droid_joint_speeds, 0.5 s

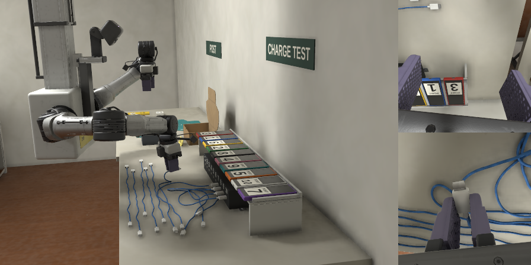R joints 103 46 -108 118 -90 73 38, 472 -185 82, 9 6 -99, 54 -84 0, 16. L joints 122 51 -79 124 128 -107 81, 330 207 347, 0 0 -100, 0 100 0, 94. Torso joints 257. Base. Camera 685 -1866 613, -6 97 -23, 100 5 -3

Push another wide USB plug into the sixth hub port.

[-0.11, -0.02, -0.07, -0.41, -0.05, -0.08, 0.24, 1.00, 0.00, 0.00, 0.00, 0.00, 0.00, 0.00, 0.00, 0.00, 0.002, 0.000, 0.000, 0.000]
